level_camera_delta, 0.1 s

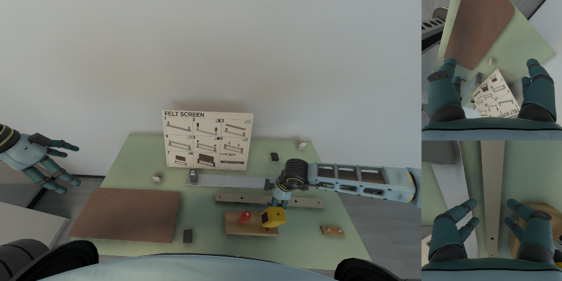R 261 616 190, 0 100 0, -5 0 -100, 48, tips 19 -32 131, 19 32 131, -19 32 131, -19 -32 131. L -415 368 196, 15 98 10, -54 0 84, 112, tips 19 66 131, 19 -66 131, -19 -66 131, -19 66 131. Base. Camera 680, 0 78 63, 100 0 0

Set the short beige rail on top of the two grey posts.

R499510498500501500500t500500500i500501500m500499500r500501500 L500500500500500500500 B500500500
